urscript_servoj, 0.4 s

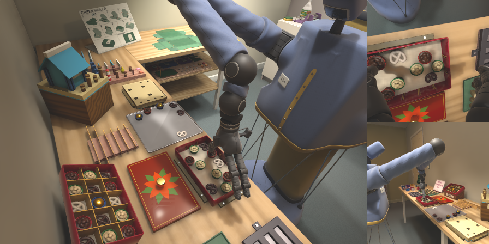R joints 117 7 -104 117 -57 13 115, 547 216 60, 1 20 -98, 3 98 21, 152, tips 0 -118 157, 15 119 160, -15 118 161. Torso joints 498. Base. Camera 855 598 674, -26 -71 -65, -95 31 5
servoj([2.0377, 0.1168, -1.8229, 2.0446, -0.9921, 0.2353, 2.0119])
rq_move(0)
set_thumb([0.000, -0.118, 0.157])
set_index([0.015, 0.119, 0.160])
set_middle([-0.015, 0.118, 0.161])
set_torso([0.498])
set_base([0.000, 0.000, 0.0000])

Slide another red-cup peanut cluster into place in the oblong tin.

servoj([2.0330, 0.1083, -1.8639, 1.8946, -0.9880, 0.2981, 1.8806])
set_thumb([0.000, -0.118, 0.156])
set_index([0.015, 0.119, 0.161])
set_middle([-0.015, 0.118, 0.160])
set_base([0.000, 0.000, -0.0003])
